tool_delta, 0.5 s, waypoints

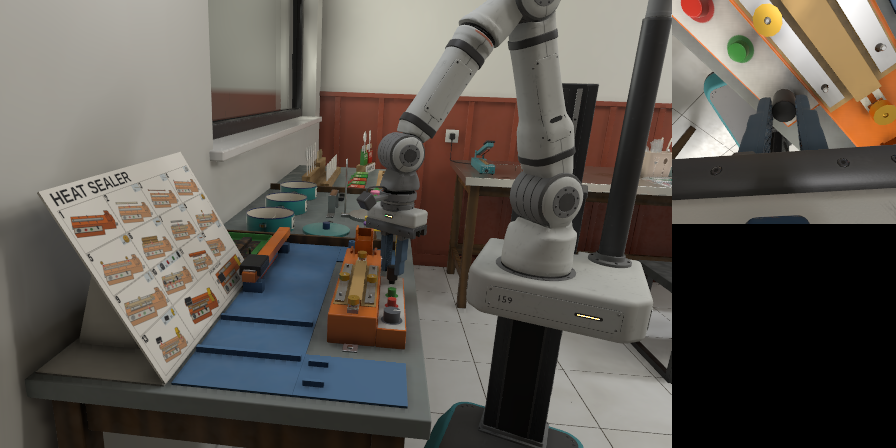R 123 331 886, 0 100 0, -74 0 68, 21. Base. Camera 1201, 1 27 96, 100 -3 0

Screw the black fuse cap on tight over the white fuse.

R500500500500500531479 B500500500
